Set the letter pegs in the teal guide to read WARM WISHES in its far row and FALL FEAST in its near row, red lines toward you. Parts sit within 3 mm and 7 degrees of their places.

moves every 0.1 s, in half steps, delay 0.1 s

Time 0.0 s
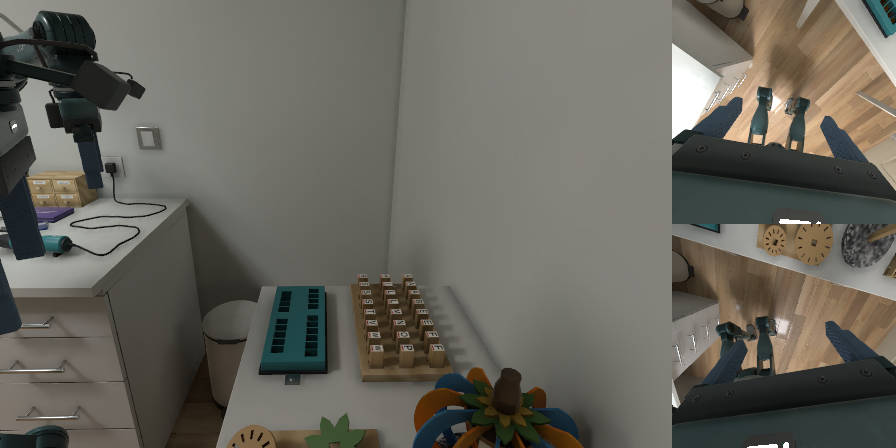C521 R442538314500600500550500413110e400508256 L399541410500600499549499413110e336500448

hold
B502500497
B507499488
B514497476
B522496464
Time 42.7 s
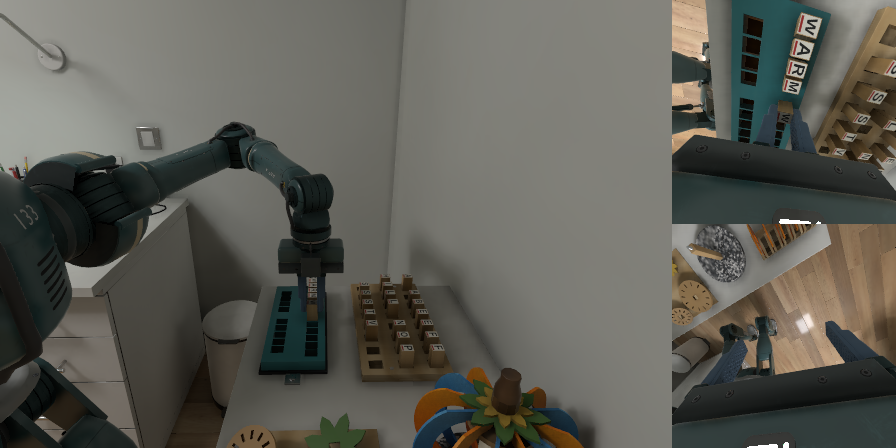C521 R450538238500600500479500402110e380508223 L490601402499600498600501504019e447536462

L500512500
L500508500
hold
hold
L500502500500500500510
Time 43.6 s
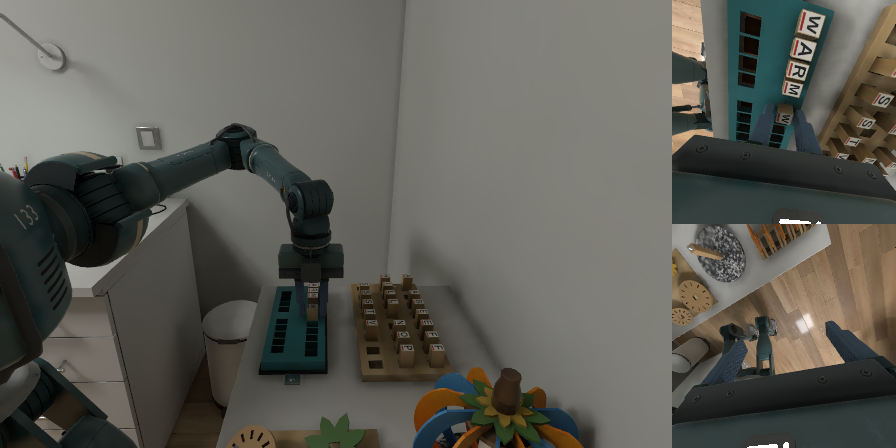C521 R450538238500600500479500402110e380508223 L490602402499600498600501504032e447537462

L500480500
L504468502
L510460506
L523464515
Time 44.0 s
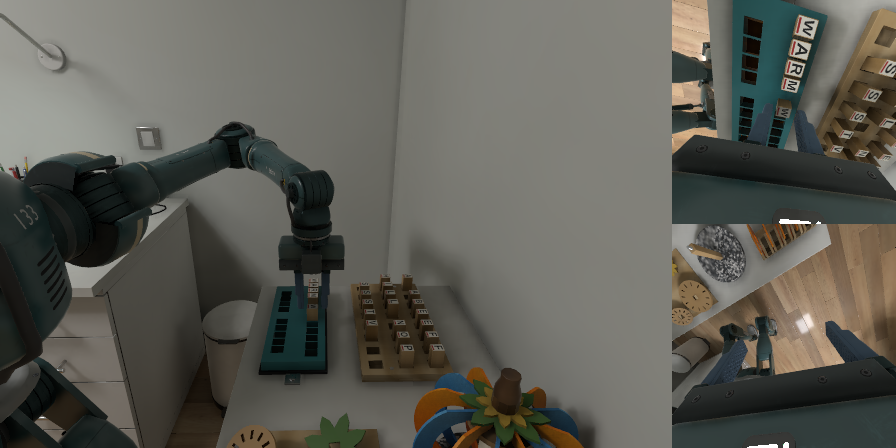C521 R450538238500600500479500402110e380508223 L492595403500600498600501504032e446536462

L543478526
L561490534e510486488
L571498541502500500500e517488485
L576498543
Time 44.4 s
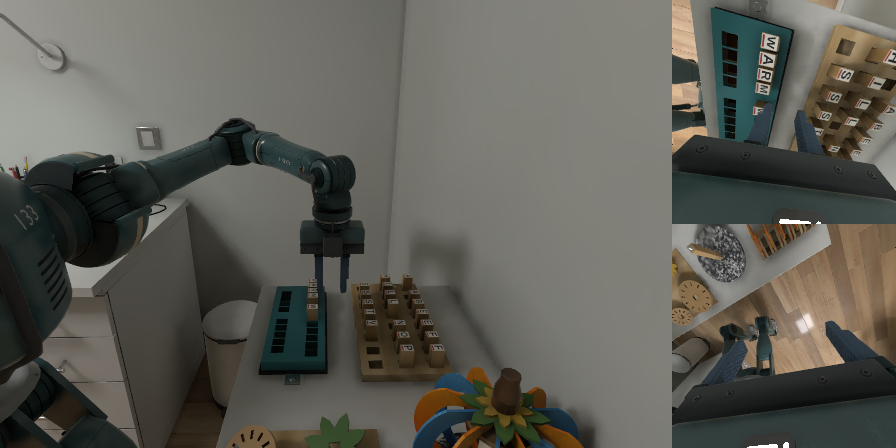C521 R450538238500600500479500402110e380508223 L505593411499600498600501504032e448534460

L576502545
L574502545
L571504541
L563508534
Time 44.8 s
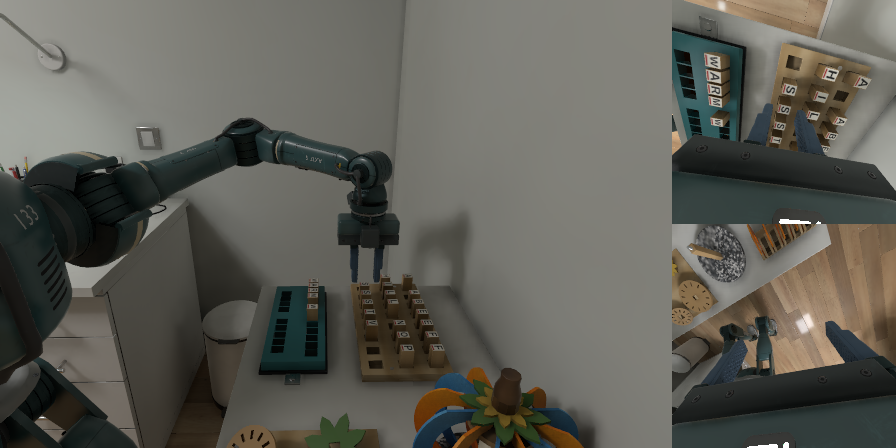C521 R450538238500600499479499402110e380508223 L521594420499600498600501504032e454534455

L551512528
L535512519
L518510511
L508508504
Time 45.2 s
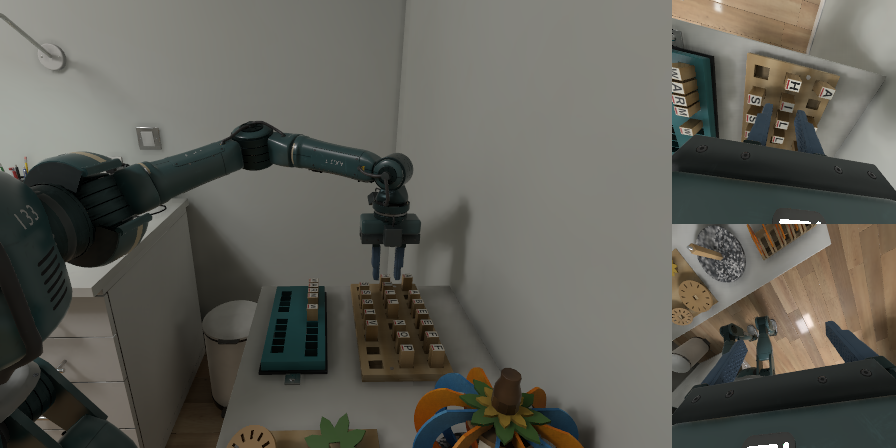C521 R450538238500600500479500402110e380508223 L527596424500600498600500504032e458535452

hold
L500502500500502500500
hold
hold
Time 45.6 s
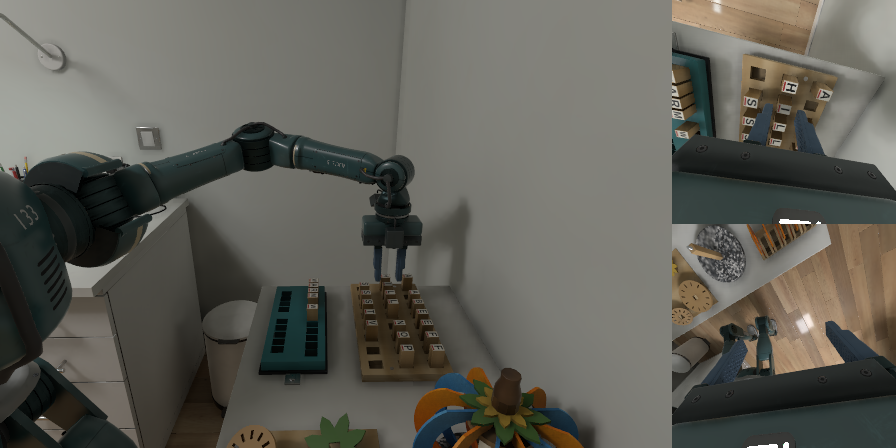C521 R450538238500600500479500402110e380508223 L528596424500600498600500503032e458535452

hold
L500510500
L500520500
L500526500
L498524500502500500495
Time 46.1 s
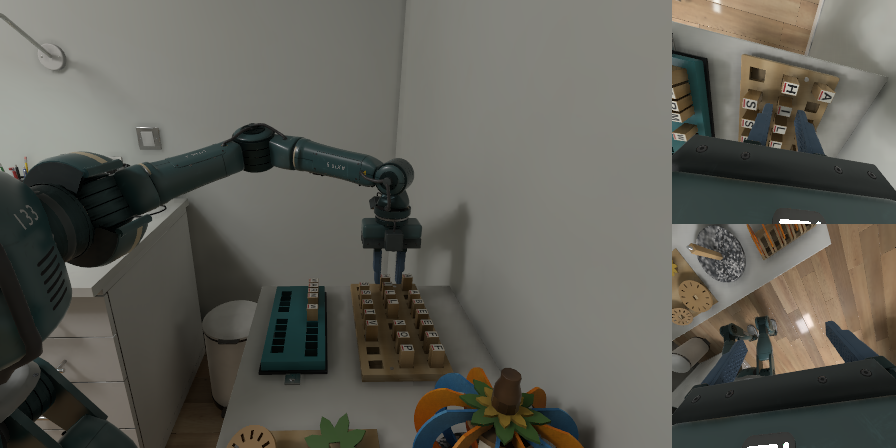C521 R450538238500600500479500402110e380508223 L528599424500600498600500503032e459536452

L498518500
L500508500500500500500
L502504500
hold
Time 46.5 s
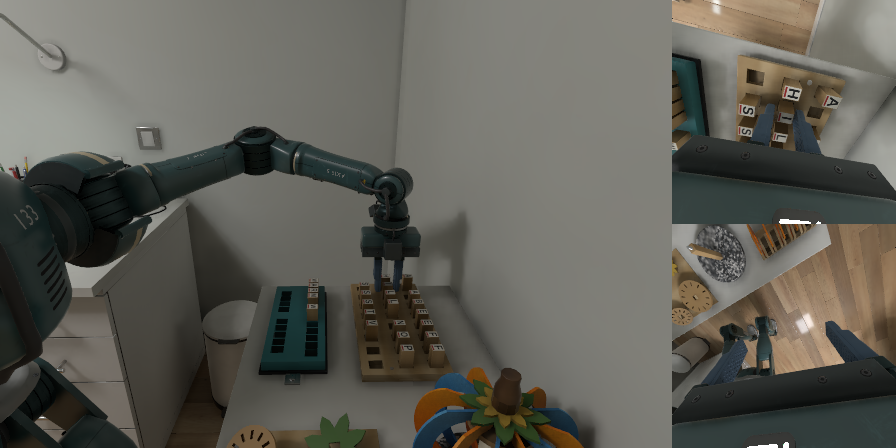C521 R450538238500600500479500402110e380508223 L527602424500600499600500503027e459537452

hold
L500498500500500500485
hold
hold
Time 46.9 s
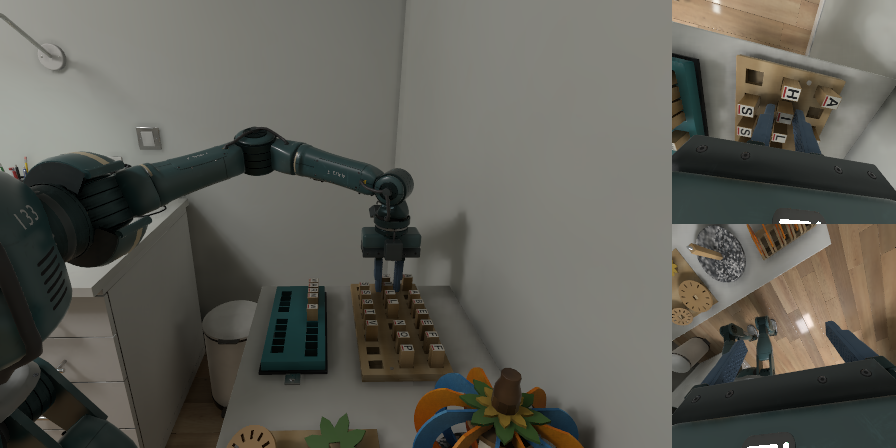C521 R450538238500600500479500402110e380508223 L528602424500600499600500503020e459537451

hold
L500498500
L498486500500500500491
L498468500e496484500
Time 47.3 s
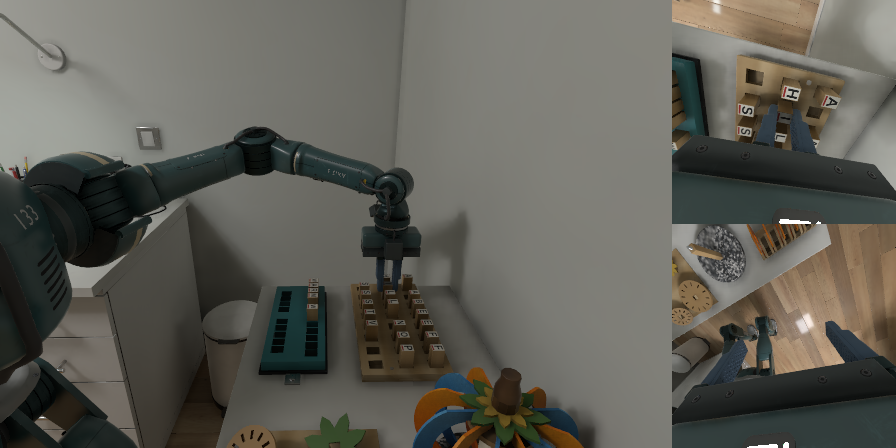C521 R450538238500600500479499402110e380508223 L527600424500600499600500503019e459537452

L496444498e496474498
L490430492
L471442479
L449464464
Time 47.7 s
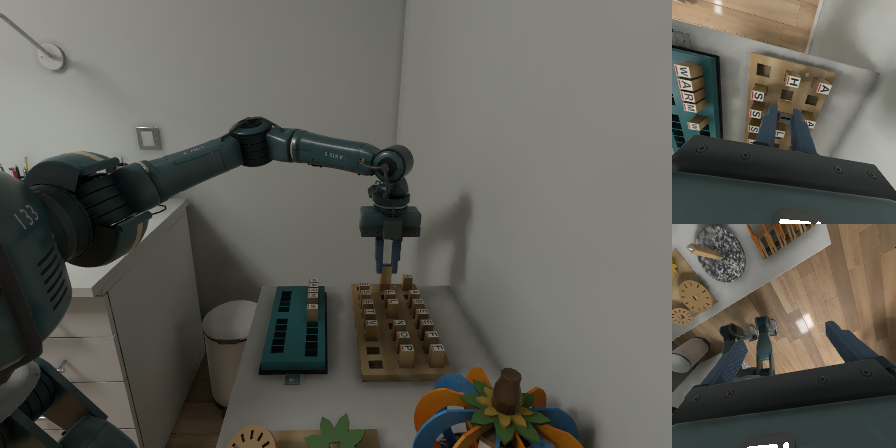C521 R450538238500600500479499402110e380508223 L523588421500600499600500503019e456532453

L434484452500498500500
L426496445
L424500443
L424500443
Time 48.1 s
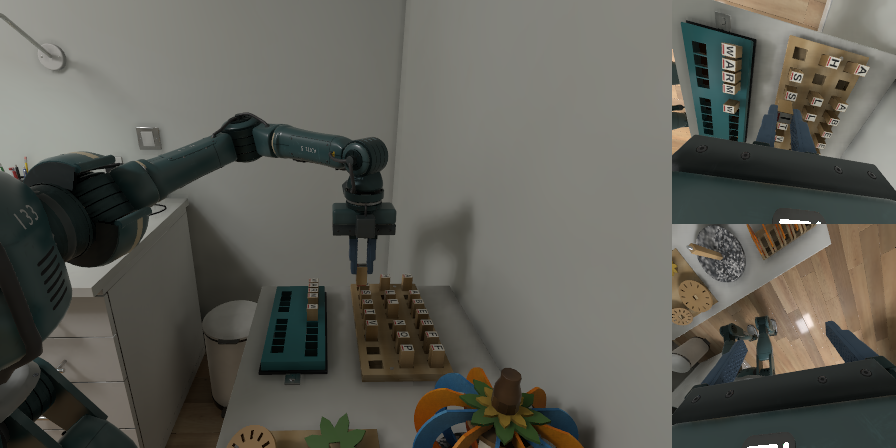C521 R450538238500600500479500402110e380508223 L509587410500600499600500504019e451531457

L426502443e488492508
L430506447
L442514458
L457522468498500500500
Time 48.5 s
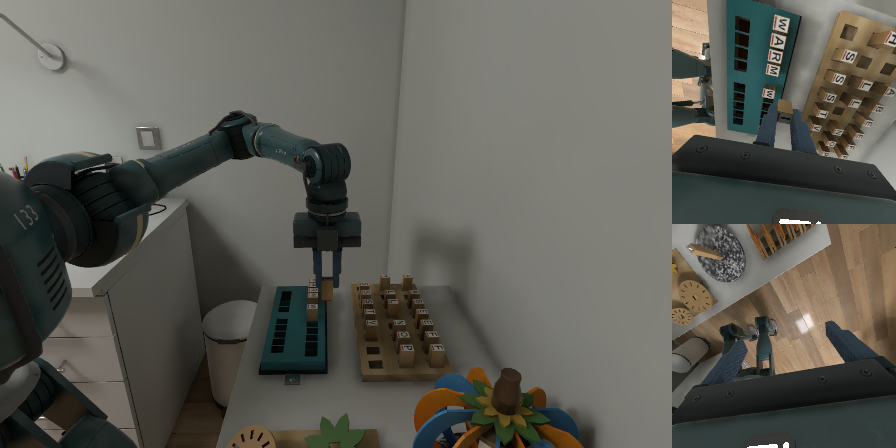C521 R450538238500600500479500402110e380508223 L494588399500600499600500504019e449530458

L475532483
L486536495
L494532500
L500522502
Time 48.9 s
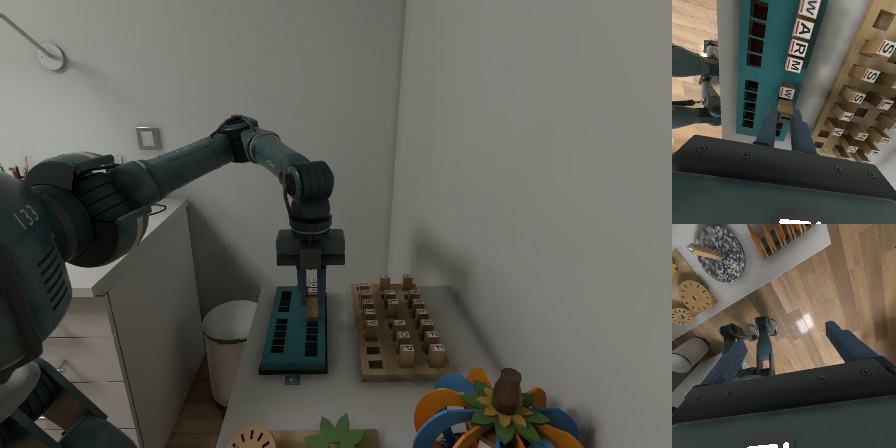C521 R450538238500600500479499402110e380508223 L491595397500600498600500504019e450533459

L502512502
L500506502
hold
L500500500
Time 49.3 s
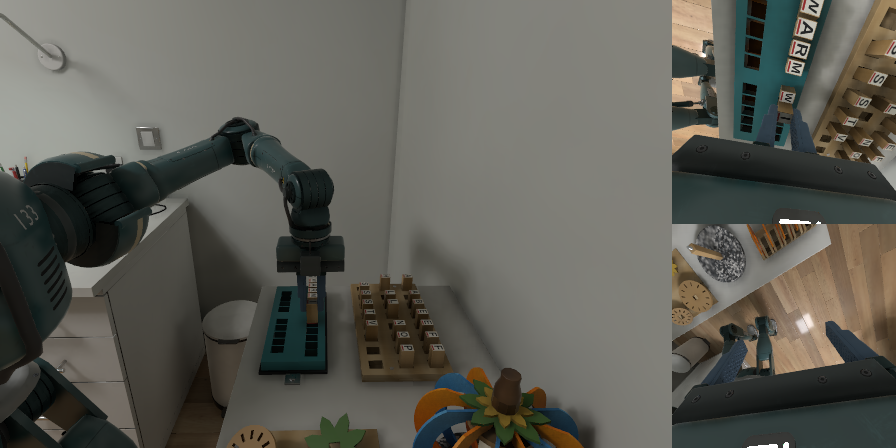C521 R450538238500600500479500402110e380508223 L491597397500600498600500504019e450533459

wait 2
L500502500
L498504500
L498508500
L500510500
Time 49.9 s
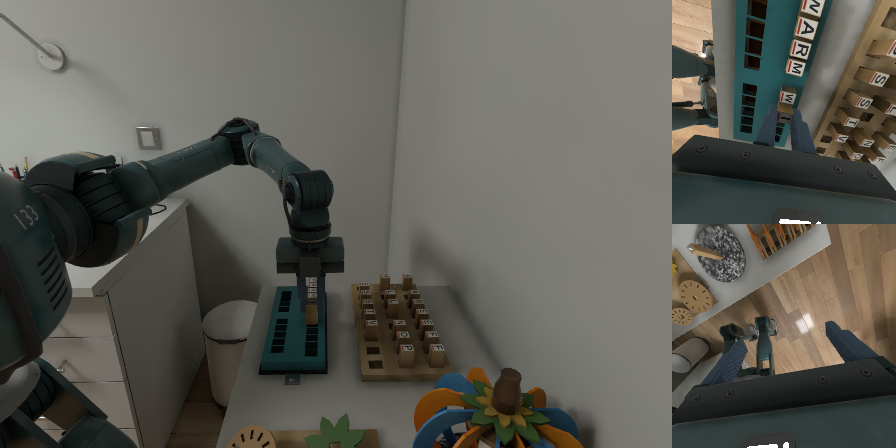C521 R450538238500600500479500402110e380508223 L490597397500600498600500504019e450534459

L500512500
L500512500
L500510500
L500510500
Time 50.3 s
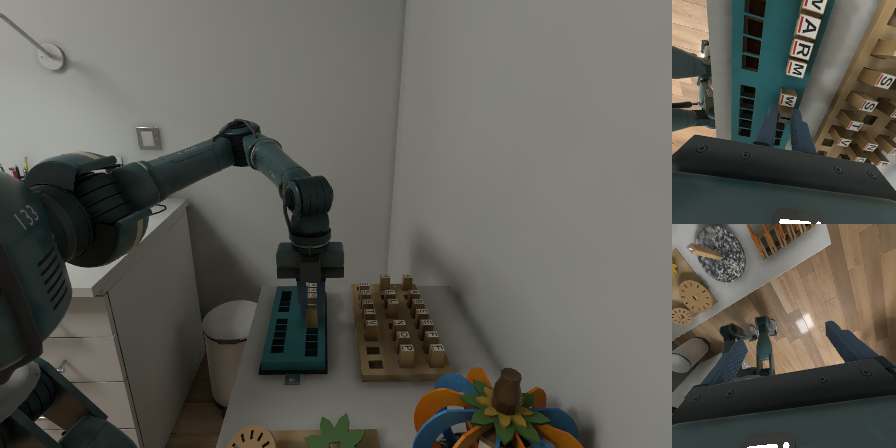C521 R450538238500600500479500402110e380508223 L491600397500600499600500504019e450534459

L500512500
L500512500
L500508500
hold
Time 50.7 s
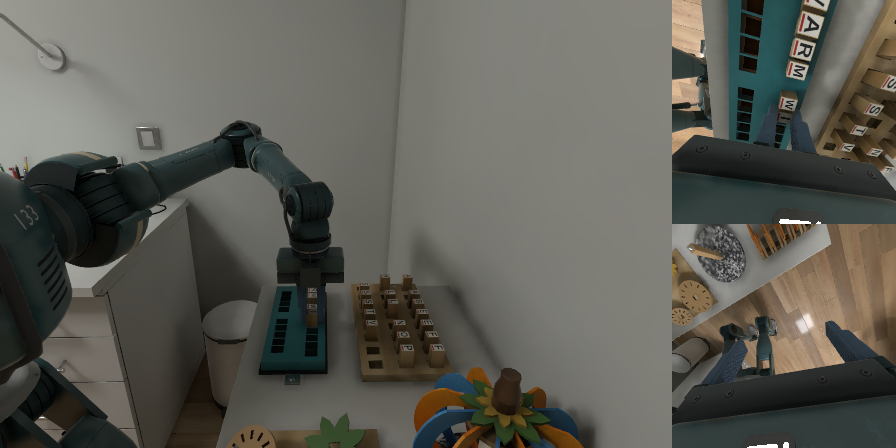C521 R450538238500600500479500402110e380508223 L491602397500600499600500504019e450535459

hold
L500502500498500500510
hold
hold
hold
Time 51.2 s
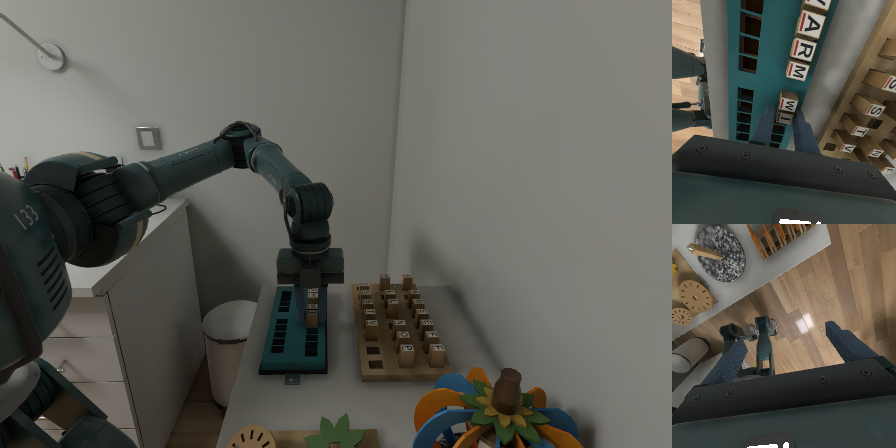C521 R450538238500600500479500402110e380508223 L491602397500600498600500504029e450535459

L500492500500500500503
L500480500e498488498
L504468502
L508460506
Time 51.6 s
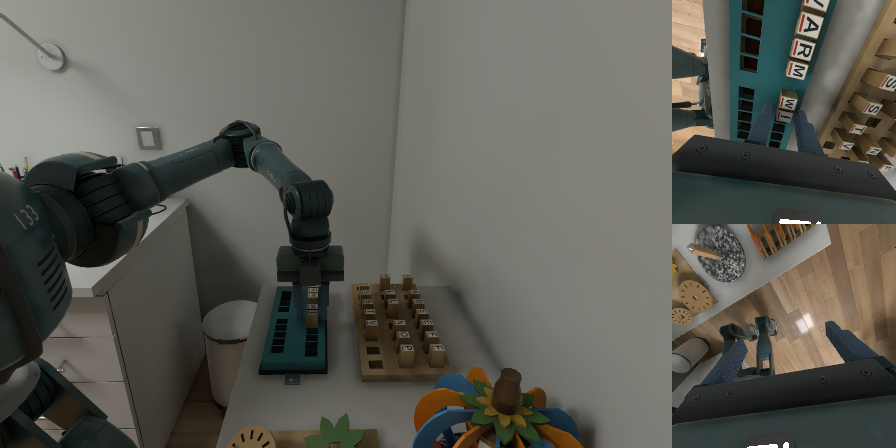C521 R450538238500600500479499402110e380508223 L491600397500600498600500504032e449534459

L521464517
L539476527
L551490536502500502500
L559498540
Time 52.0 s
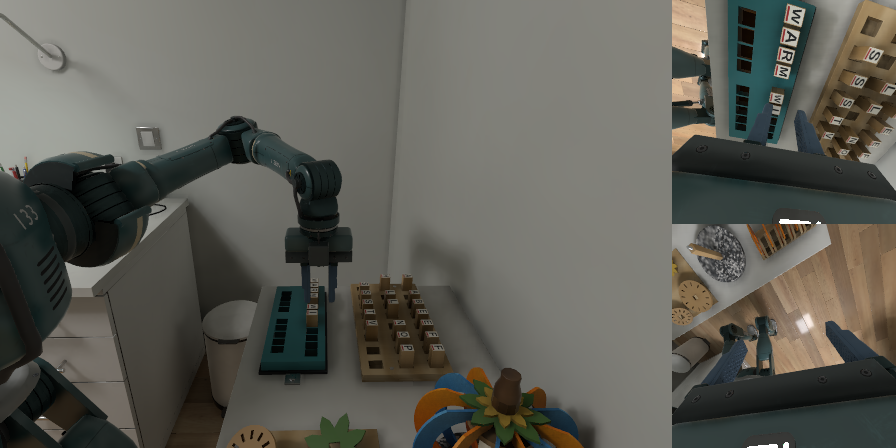C521 R450538238500600500479500402110e380508223 L497593401500600497600500504032e449533459

L562502542
L562504542
L555508538
L545510532e512498488
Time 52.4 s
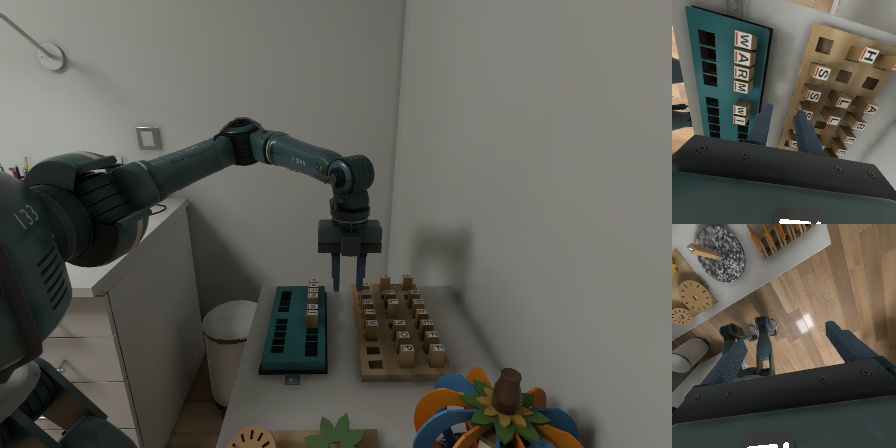C521 R450538238500600500479500402110e380508223 L510594411499600498600501504032e452534457

L531512521e508494490
L520510513e506500494
L510508504
hold
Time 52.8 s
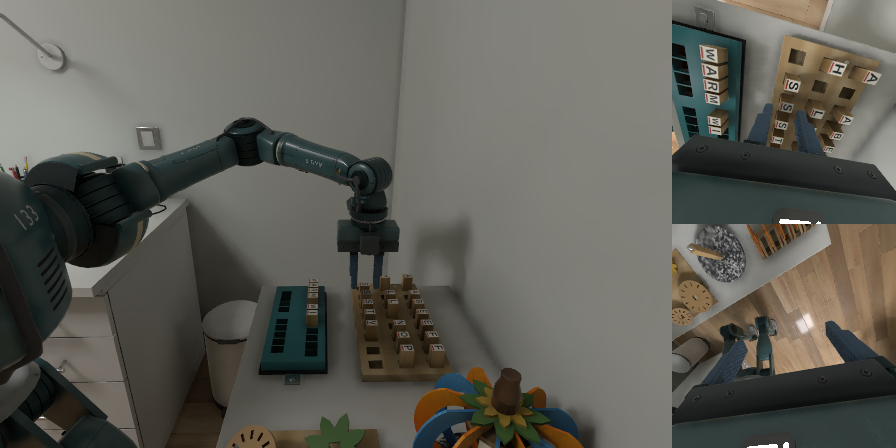C521 R450538238500600500479500402110e380508223 L516596415499600498600501504032e454534456

L500502500
hold
hold
hold
L498508500
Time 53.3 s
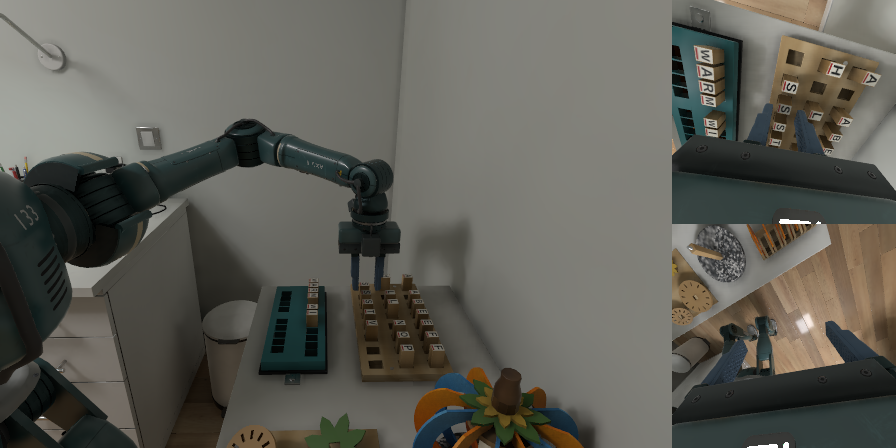C521 R450538238500600500479500402110e380508223 L516597415499600498600501504032e454534456

L498518500
L500526500
L500526500500502500495
L500518500
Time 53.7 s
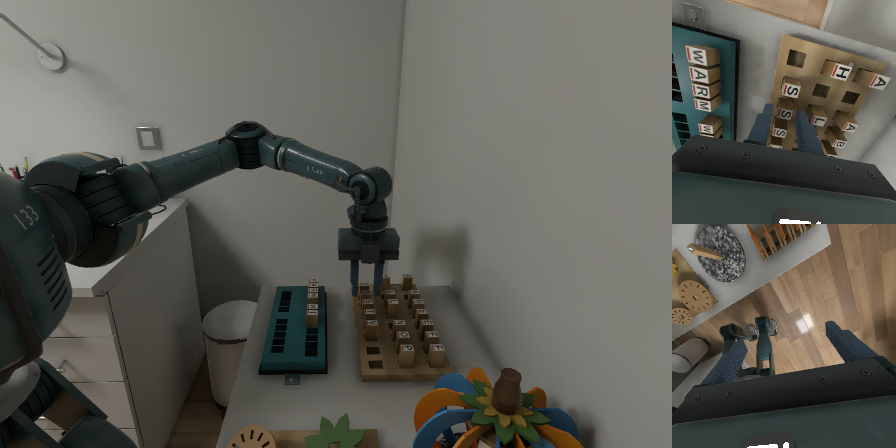C521 R450538238500600500479499402110e380508223 L516601415500600498600501503031e454535456

L500510500
hold
L500500500
L500498500500500500485
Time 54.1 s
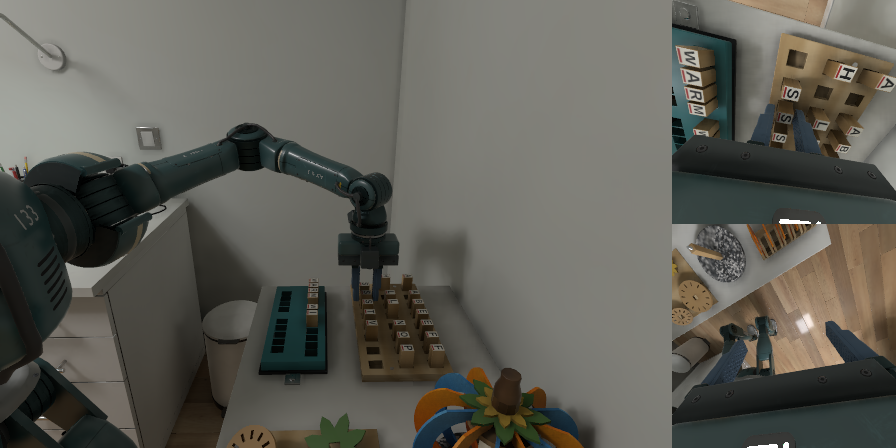C521 R450538238500600500479500402110e380508223 L516602415499600498600501503022e454536456

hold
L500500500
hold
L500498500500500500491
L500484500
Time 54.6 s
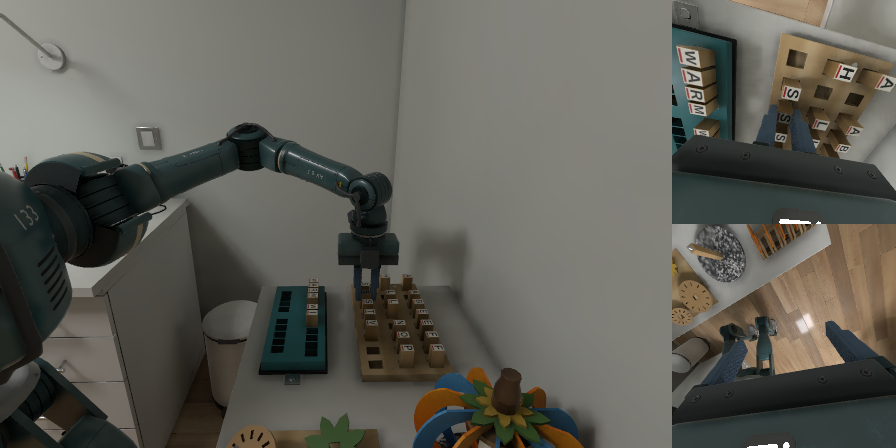C521 R450538238500600500479500402110e380508223 L516602415499600498600501503019e454536456

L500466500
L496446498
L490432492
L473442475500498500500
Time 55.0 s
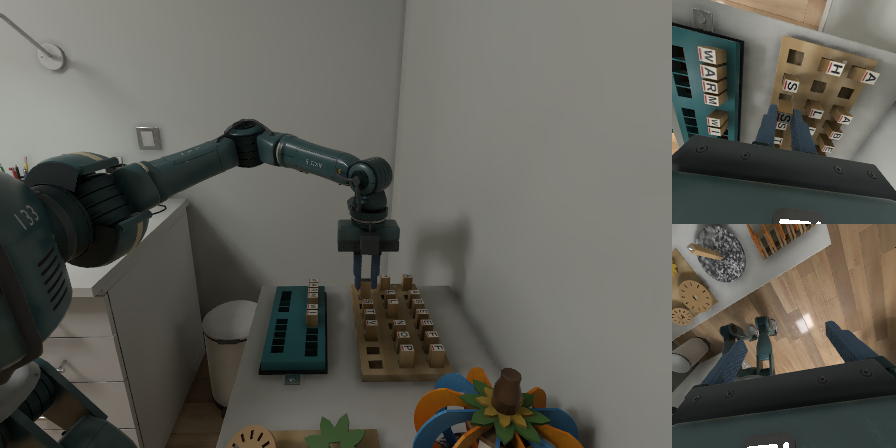C521 R450538238500600500479500402110e380508223 L515592414500600498600501503020e453533456

L456464458e488478504
L442484446e490484504
L436496440e496490500
L436502440
